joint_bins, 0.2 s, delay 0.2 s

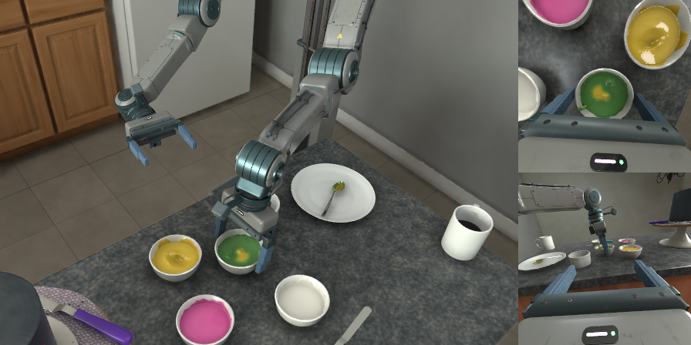R joints 47 -19 23 85 -62 69, 720 216 85, 17 98 -2, 98 -17 0, 110. L joints 53 22 37 16 -82 -18, 766 509 43, 17 0 -99, 0 -100 0, 110. Torso joints 891. Camera 1218 954 815, -55 -50 -67, -71 70 7

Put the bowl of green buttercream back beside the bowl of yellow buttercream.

128 128 128 128 128 128 255 127 130 141 129 116 131 255 128
